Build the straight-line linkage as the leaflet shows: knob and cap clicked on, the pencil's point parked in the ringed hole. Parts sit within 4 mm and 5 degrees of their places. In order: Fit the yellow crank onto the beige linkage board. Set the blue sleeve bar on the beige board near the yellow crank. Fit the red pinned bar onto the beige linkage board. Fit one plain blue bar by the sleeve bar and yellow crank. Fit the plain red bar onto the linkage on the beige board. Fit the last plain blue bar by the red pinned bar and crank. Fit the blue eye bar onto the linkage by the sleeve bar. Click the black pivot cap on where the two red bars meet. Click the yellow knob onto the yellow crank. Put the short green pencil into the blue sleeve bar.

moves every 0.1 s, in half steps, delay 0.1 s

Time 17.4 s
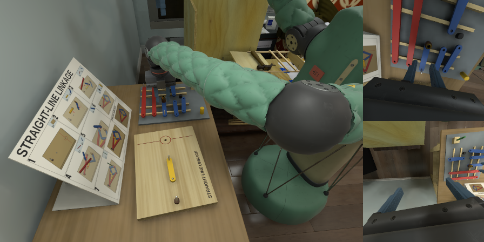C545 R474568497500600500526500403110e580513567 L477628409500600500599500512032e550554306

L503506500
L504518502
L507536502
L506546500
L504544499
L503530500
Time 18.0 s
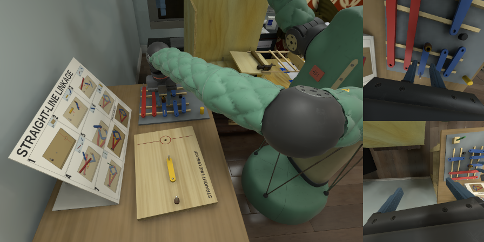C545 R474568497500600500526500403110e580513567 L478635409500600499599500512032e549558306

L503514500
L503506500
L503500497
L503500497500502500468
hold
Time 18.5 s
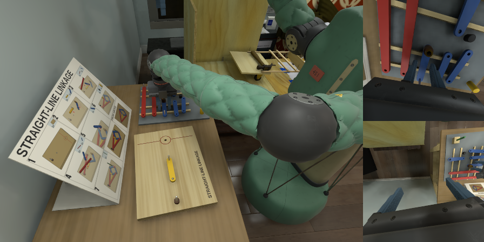C545 R474568497500600500526500403110e580513567 L478640409500600499599500512032e548560306

hold
L502496499
hold
hold
hold
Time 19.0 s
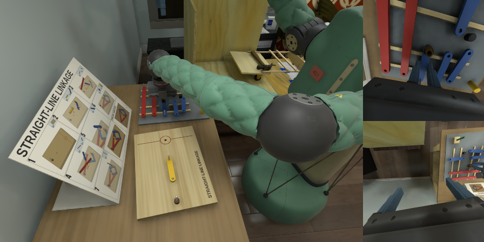C545 R474568497500600500526500403110e580513567 L478640409500600499599500511017e548561306

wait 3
L502488499
L503478495501496502500
L509458477501484502500
L516446454500468500500
L524450424500448500500e531468450
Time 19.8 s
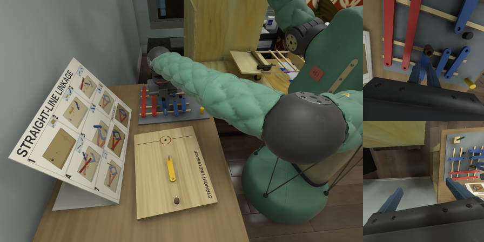C545 R474568497500600500526500403110e580513567 L479633405500600500598500522017e551557302

L530470403500432500500e540472433
L533484392502424499500e547478425
L534494389502422499500e548486427
L532498390500424500500e549492428
L533504392500428500500e549498431
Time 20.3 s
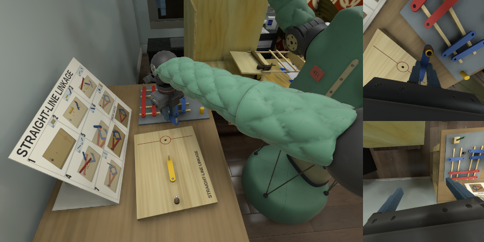C545 R474568497500600500526500403110e580513567 L486630381500600500569500572017e562550285

L531514404500444500500
L526526417499460498500
L517530449499480498500
L509526479
L503516497
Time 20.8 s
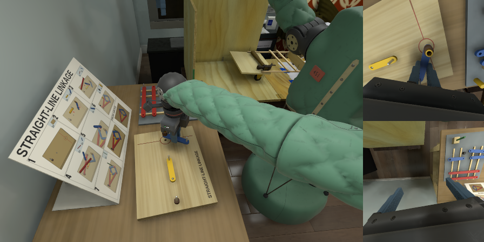C545 R474568497500600500526500403110e580513568 L492635362500600500538500593017e573550270

hold
L502498499
hold
hold
hold
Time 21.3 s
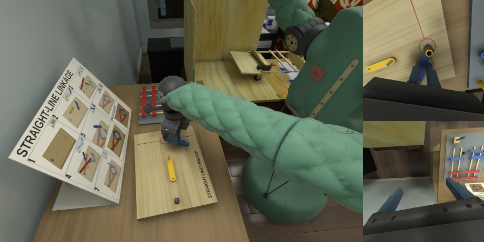C545 R474568497500600500526500403110e580513568 L492637361500600500538500592017e573551269

hold
hold
hold
L503498500
hold
hold
hold
L502496499
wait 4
L502498499
L503500497
L503502497499498498500
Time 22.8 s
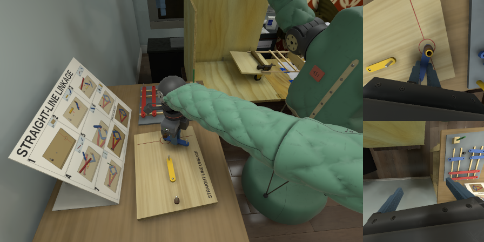C545 R474568497500600500526500403110e580513568 L491637362500600500538500592017e573551269

L503504497
L502504499500500500500
L502506499
L503506497
L503506497
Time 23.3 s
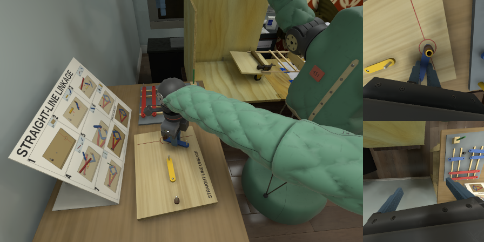C545 R474568497500600500526500403110e580513568 L492639362501600500538500593017e573552269

L502504499
hold
hold
L502500499500500500511
hold
hold
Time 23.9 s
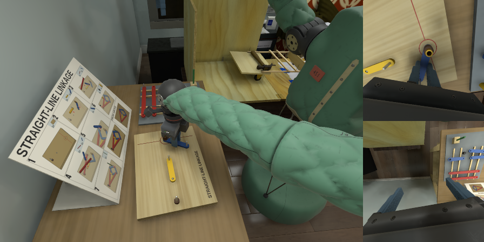C545 R474568497500600500526500403110e580513568 L491640361501600500538500593028e572553269

hold
hold
L503488500
L503474500
L501450502e498482510
L497430508500504500504e497472515
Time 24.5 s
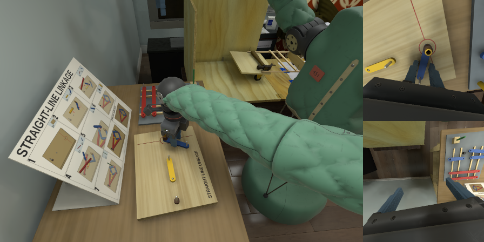C545 R474568497500600500526500403110e580513568 L491636362501600500538500593028e573551270

L478428545500520500500e471480543
L457446585500536500500e440496578
L442466611500548500500e422508602
L436478616500554500500e421516610
L438486615501556502500
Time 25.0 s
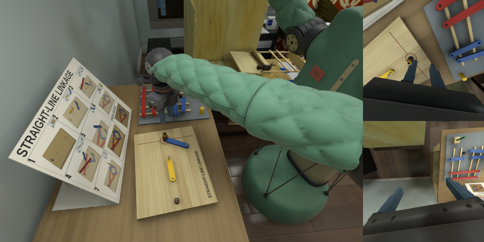C545 R473568497500600500526500403110e580513568 L480623383501600499565500576032e561547288

L439488616501556502500
L439490619501556502500
L440494618501556502500
L439496616501554502500e443538633
L438500615501550502500e451536640
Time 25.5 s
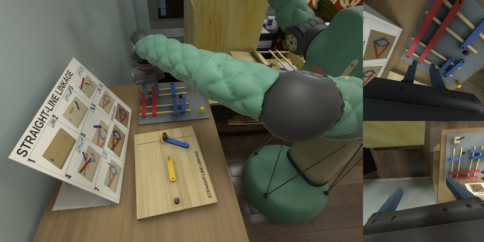C545 R474568497500600500526500403110e580513567 L463622413501600500594499535032e546554317

L442504611501542502500
L450510596500530503500
L465520567500518503500
L480524538
L491520513
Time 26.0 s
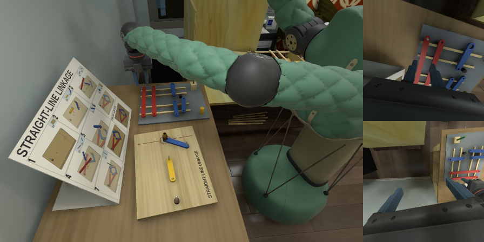C545 R474568497500600500526500403110e580513567 L452626435501600499599499512032e539561343

L500510503
hold
L503498497
hold
hold
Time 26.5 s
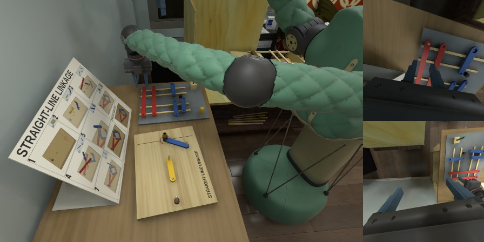C545 R474568497500600500526500403110e580513567 L451628435500600500599500512032e539562343

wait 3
L503496497
hold
L503496497
L503496497
hold
hold
L505506496
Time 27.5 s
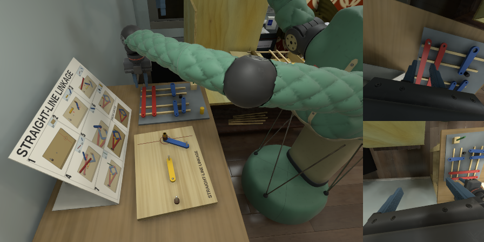C545 R474568497500600500526500403110e580513567 L451628435500600500599500512032e539562343

L506518492
L506534489
L506542489
L505542493
L503532497
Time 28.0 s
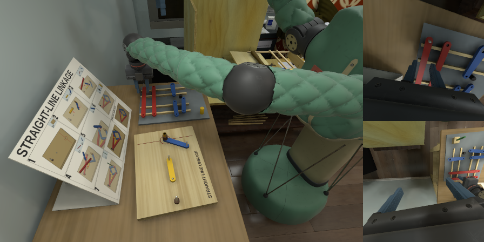C545 R474568497500600500526500403110e580513567 L452636433500600500599500512032e538565341

L503518500
hold
L503500497
L503498497501502502468
hold
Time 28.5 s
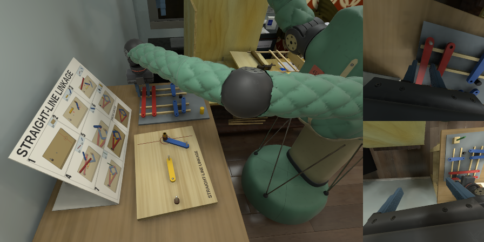C545 R474568497500600500526500403110e580513567 L452640433500600500599500512032e538568341

L502496499500500500500
hold
hold
hold
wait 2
L503488497
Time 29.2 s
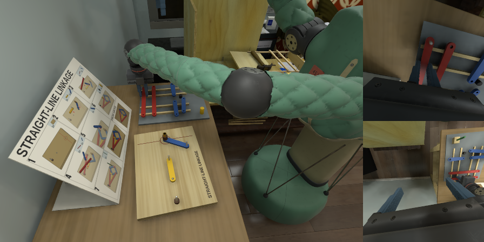C545 R474568497500600500526500403110e580513567 L452640433500600500599500511017e538568340

L505478496
L507458483500498500500
L511442461500494500500
L520444422500490500500
L528458389500486500500
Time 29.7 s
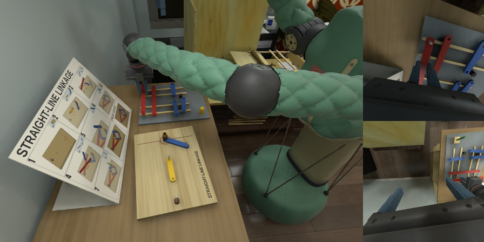C545 R474568497500600500526500403110e580513567 L453631428500600500599500514017e539564337

L531472370502482499500e527484397
L533478366502480499500e533482397
L532482369500480500500e536490401
L534484371499480498500e540498402
L534488368499480498500e542500405
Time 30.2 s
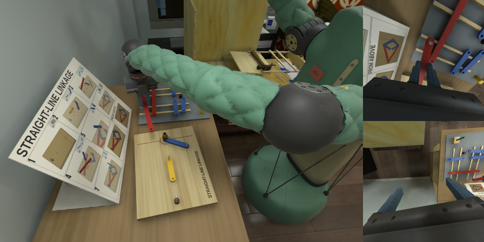C545 R474568497500600500526500403110e580513567 L461625396499600500595501530017e548556308

L534490365500478497500e548502406
L533490366500480500500e549502413
L532492369500482500500e552506416
L532494372500482500500e553508420
L532498372499484498500e552510426
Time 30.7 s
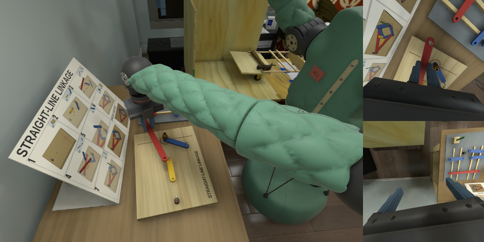C545 R474568497500600500526500403110e580513568 L469624361500600500589500546017e563554281

L530508384499488498500e547512438
L524516403
L514520440500496500500
L509522477
L505516496
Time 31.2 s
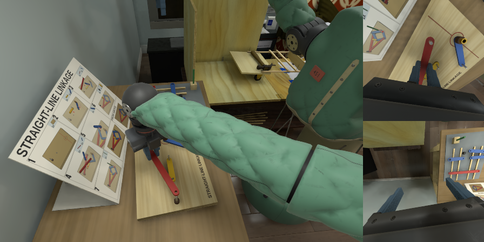C545 R474568497500600500526500403110e580513568 L474628338500600500585500553017e576556264

L502506499
hold
hold
hold
hold
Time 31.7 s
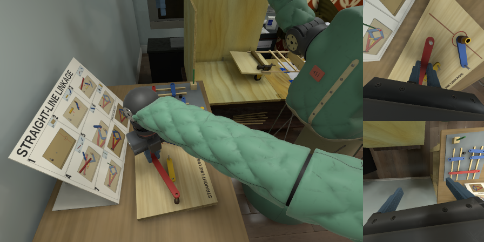C545 R474568497500600500526500403110e580513568 L474629338500600500585500553017e576557263

hold
hold
L503498500
L501498502
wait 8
L503498497
L505500496
L505504496500502500500
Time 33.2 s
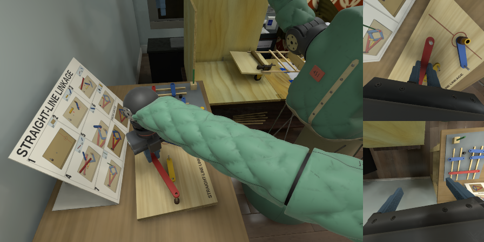C545 R474568497500600500526500403110e580513568 L474630338500600500585500553017e576557264

L503504497
L502504499
L502504499
L503504500
L503504500
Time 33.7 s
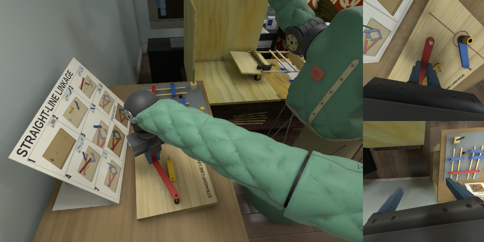C545 R474568497500600500526500403110e580513568 L474631338500600500585500553017e576558263

L502504499
L503506497
L503506497
L504508499
L502508499
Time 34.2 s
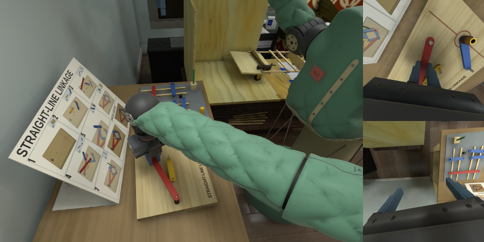C545 R474568497500600500526500403110e580513568 L475634338500600500585500553017e576559263

L502510499
L502510499
L503510500
L502508499
L502506499
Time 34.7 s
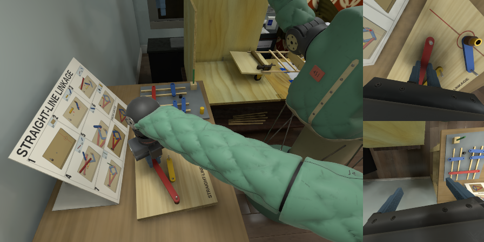C545 R474568497500600500526500403110e580513568 L474637338500600500585500553017e575561263

L503502497
hold
hold
L502500499500500500511
hold
hold
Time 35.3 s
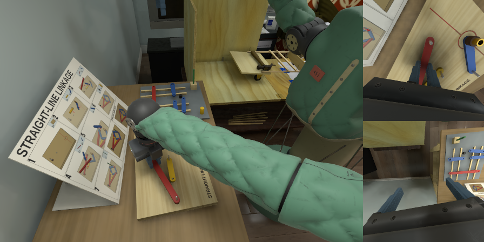C545 R474568497500600500526500403110e580513568 L474638338500600500585500553017e575561263

hold
hold
L503486500
L504472502500500500497
L511452522500504500500e490480516
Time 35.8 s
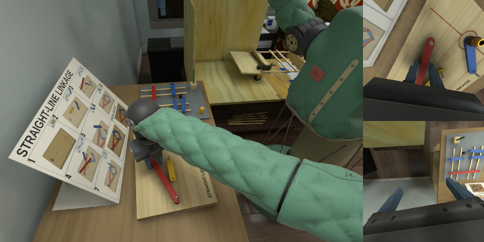C545 R474568497500600500526500403110e580513568 L474638338500600500585500553028e575561263

L520438551500510500500e485470526
L529440589500520500500
L538458618500528500500
L544474634500532500500
L545482635500532500500e453492562
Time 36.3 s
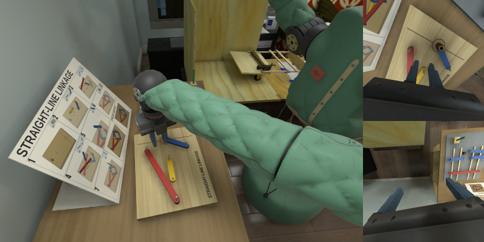C545 R474568497500600500526500403110e580513568 L480625354500600500591500541025e572554269

L546486632500532500500e451490569
L546488632502532499500e449494573
L546490632502530499500e447500580
L544494634502530499500e447502585
L541502624501524502500
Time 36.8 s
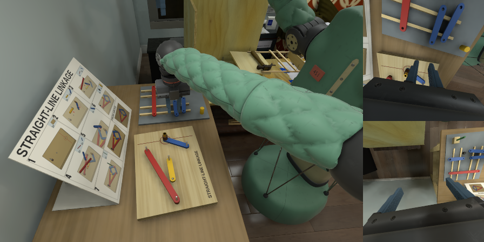C545 R474568497500600500526500403110e580513568 L491622389500600499599500514025e561550286

L539508612501520502500
L528518579
L518524545
L509520516
L505510506
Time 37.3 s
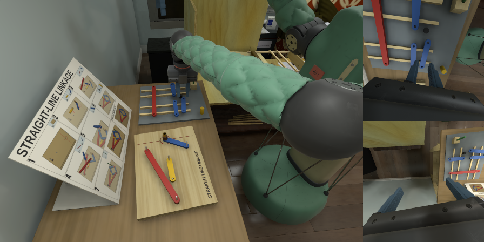C545 R474568497500600500526500403110e580513567 L498626414500600499600500500025e553551301

L503502500
L502498499500502500500
hold
hold
hold
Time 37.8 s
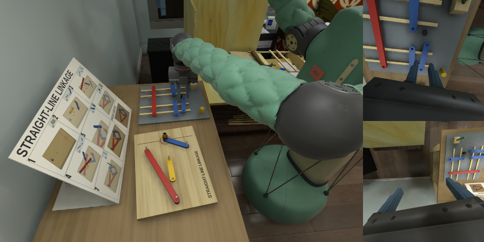C545 R474568497500600500526500403110e580513567 L499628415500600500600500499025e552552302

hold
hold
L504498499
hold
L503496497
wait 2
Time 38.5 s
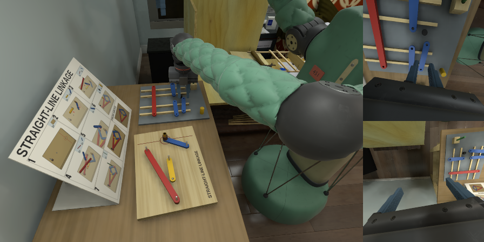C545 R474568497500600500526500403110e580513567 L499628414500600500600500500025e552552302

hold
L502508499
L502520499
L502536499
L503544500
L503540500e488526510
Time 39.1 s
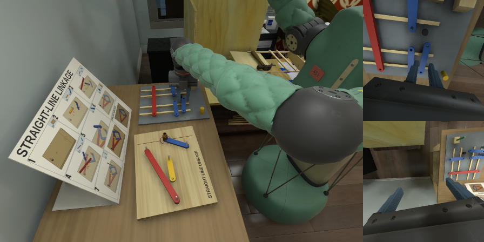C545 R474568497500600500526500403110e580513567 L499634414500600500600500500025e551554301

L502530499e491518511
L503518497
L503508497
hold
hold
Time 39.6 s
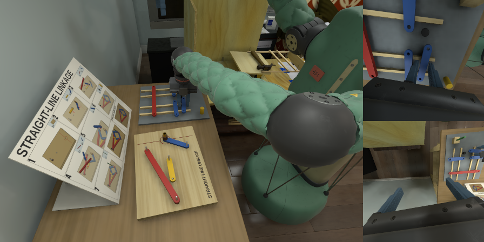C545 R474568497500600500526500403110e580513567 L499640414500600500600500500025e550557302

L503496500500500500475
hold
hold
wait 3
L502488499
L502476493
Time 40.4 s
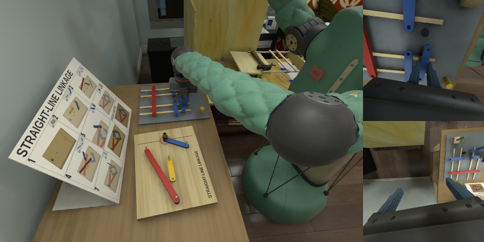C545 R474568497500600500526500403110e580513567 L499639414500600500600500500017e550557302

L500454466500512500500
L498438430500524500500
L495442396503538500500
L492458372502548499500
L492472362500552500500e552514410
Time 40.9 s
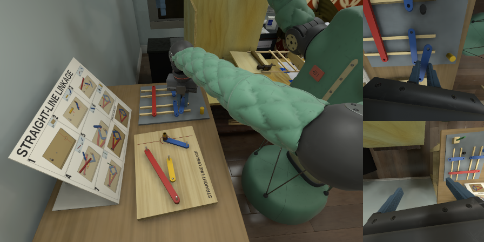C545 R474568497500600500526500403110e580513567 L498628399500600501598501480017e557554291

L492478359499554498500e554512416
L493482363500552500500e555518420
L492488362500550500500e557526422
L491496367498542501500e555528429
L493508385498532501500e544526446
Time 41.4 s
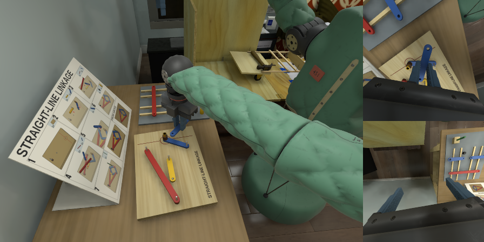C545 R474568497500600500526500403110e580513568 L495624363500600501578501438017e573557267

L497520426499518498500
L501526465499506498500
L502520490
L502508499
L502500499
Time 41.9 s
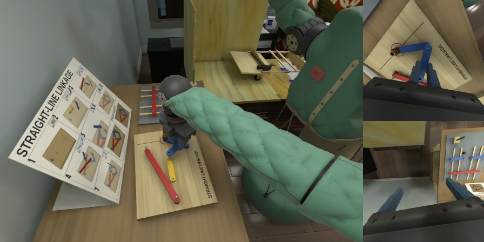C545 R474568497500600500526500403110e580513568 L494629350500600500571500430017e580562258

hold
hold
hold
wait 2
L503496500
L501496502
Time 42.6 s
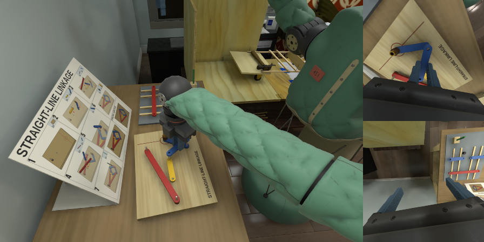C545 R474568497500600500526500403110e580513568 L494630350500600500571500430017e580562258

hold
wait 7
L503498497
L502500496
L500504497
L502504499
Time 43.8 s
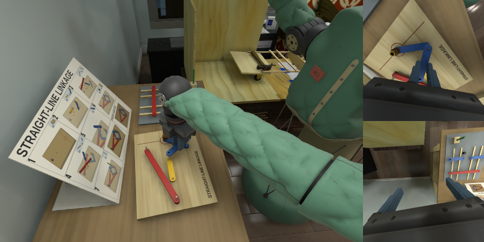C545 R474568497500600500526500403110e580513568 L494630350500600500571500430017e580562258

L502504499
L502502499500500503500
L502504499
L503504500
L503506500
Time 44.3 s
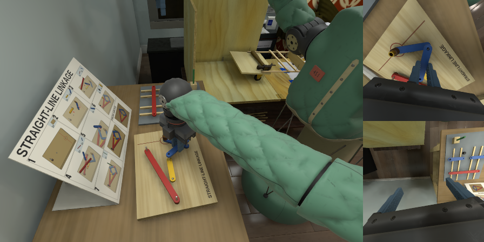C545 R474568497500600500526500403110e580513568 L493632350499600500571501430017e580563258

L503508500
L503508497
L503508497
L503510497
L502510499
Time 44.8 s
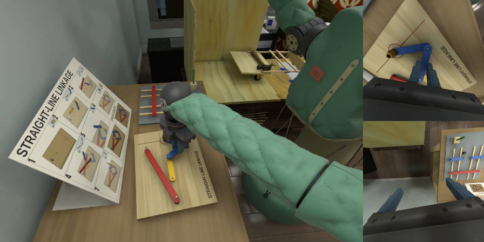C545 R474568497500600500526500403110e580513568 L494635350499600500571501430017e580565258

L502510499
L502508499
L503508500
L503506500
hold
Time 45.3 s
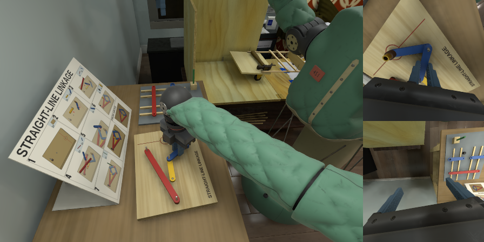C545 R474568497500600500526500403110e580513568 L494637350499600500571500430017e580566258

L503500497
hold
hold
L502500499
L502500499500500500511
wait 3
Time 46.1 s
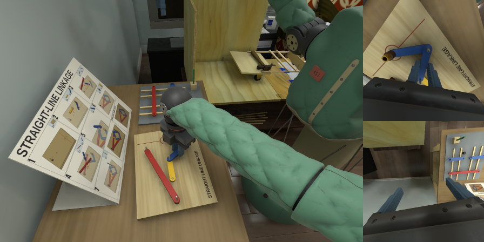C545 R474568497500600500526500403110e580513568 L494638350499600500571500430028e579566258

L502492499
L504480499
L499464511500498500504
L490444535500490500500e470472536
L478440566500480500500
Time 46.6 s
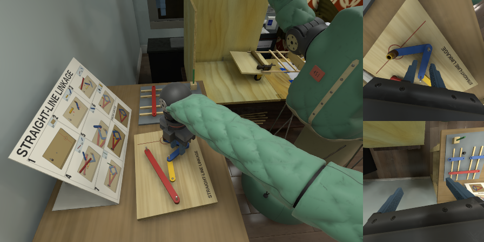C545 R474568497500600500526500403110e580513568 L493633351499600500572500431032e579565258

L467454600500470500500
L460470619500462500500
L456478630500458500500e415482616
L457484627500456500500
L458486629501456502500
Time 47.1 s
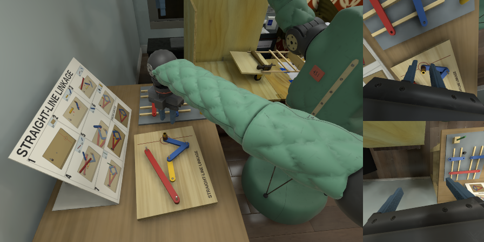C545 R473568497500600500526500403110e580513568 L483624379500600499590499456032e564557278

L459488627501456502500
L458490629501456502500e438498627
L456492630501458502500
L456494630500460503500
L460500622500466503500
